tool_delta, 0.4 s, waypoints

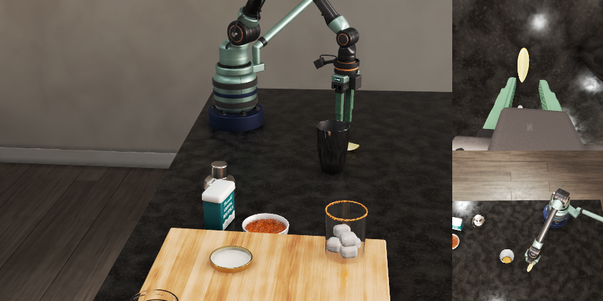R 304 691 1822, -1 100 1, -65 0 -76, 35. Camera 781, -1 39 92, 100 3 0

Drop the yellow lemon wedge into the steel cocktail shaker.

R508491533499501499500
